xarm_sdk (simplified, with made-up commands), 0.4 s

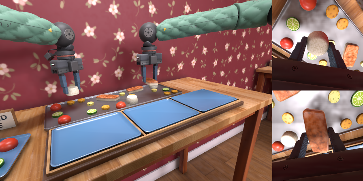R 755 -254 952, 0 0 -100, -12 -99 0, 47. L 821 89 953, 0 0 -100, 50 -87 0, 47. Camera 194 133 1115, 83 -46 -31, -50 -87 -5
right.set_servo_cartesian([754.7, -254.2, 951.9, -179.9, 0.1, -7.0])
right.set_gripper_position(360)
left.set_servo_cartesian([820.9, 89.4, 952.5, -179.8, -0.1, 29.9])
left.set_gripper_position(365)

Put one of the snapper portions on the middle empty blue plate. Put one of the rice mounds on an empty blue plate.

right.set_servo_cartesian([726.7, -239.3, 954.4, -179.9, 0.2, -14.6])
right.set_gripper_position(348)
left.set_servo_cartesian([795.6, 94.0, 955.3, -179.9, -0.2, 29.9])
left.set_gripper_position(350)
